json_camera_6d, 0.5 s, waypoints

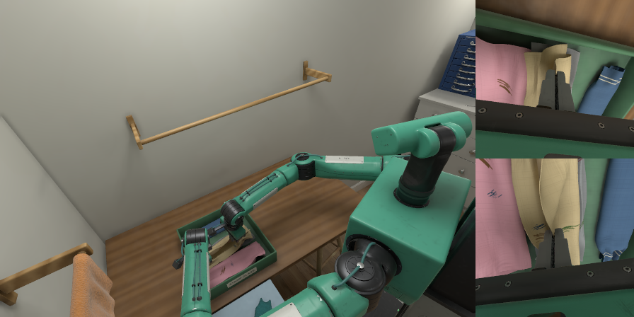R -22 343 1026, -2 69 72, -64 -56 52, 2. L -145 404 958, -4 63 78, -54 -67 51, 2. Base. Camera 1730, -13 -79 -60
{"right": {"position": [-0.022, 0.343, 1.026], "rotation": [-0.765, 0.456, -0.454, -0.643, -0.560, 0.522], "gripper": 0.002}, "left": {"position": [-0.145, 0.404, 0.958], "rotation": [-0.840, 0.403, -0.363, -0.541, -0.666, 0.513], "gripper": 0.002}, "base": [0.000, 0.000, 0.000]}

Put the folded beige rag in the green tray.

{"right": {"position": [-0.017, 0.353, 1.024], "rotation": [-0.772, 0.456, -0.442, -0.622, -0.684, 0.380], "gripper": 0.003}, "left": {"position": [-0.141, 0.418, 0.958], "rotation": [-0.823, 0.417, -0.386, -0.560, -0.713, 0.423], "gripper": 0.003}, "base": [0.000, 0.000, 0.000]}
